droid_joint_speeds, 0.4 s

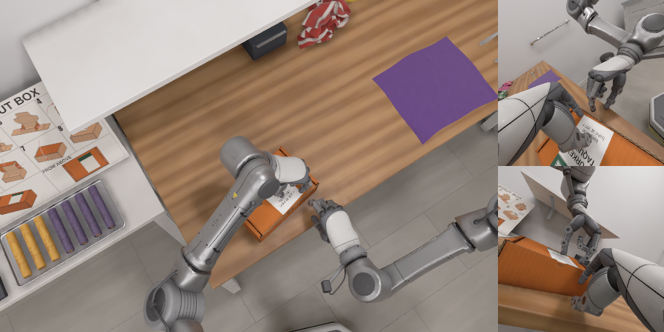R joints 67 39 -112 120 -25 -89 130, 572 -21 46, 59 23 -77, 79 3 62, 14, tips 15 29 134, 16 73 136, 7 47 80, -11 43 71. L joints 53 26 -33 94 81 -89 -25, 624 28 97, -14 0 -99, -3 100 0, 21, tips 14 -24 134, 17 -77 135, 7 -47 81, -11 -44 71. Torso joints 717. Base. Camera 360 159 1136, 32 -4 -95, -21 -98 -3

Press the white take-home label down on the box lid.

[0.05, 0.07, 0.02, 0.23, 0.03, -0.12, -0.08, 0.74, -0.004, -0.024, 0.000, 0.001, 0.024, 0.000, 0.000, 0.000, 0.000, 0.000, 0.000, 0.000, 0.03, 0.08, 0.07, 0.13, 0.09, -0.08, 0.10, 0.68, -0.004, 0.024, 0.000, -0.001, -0.024, -0.001, 0.000, 0.000, 0.000, 0.000, 0.000, 0.000, 0.001, 0.000, 0.000, 0.000]
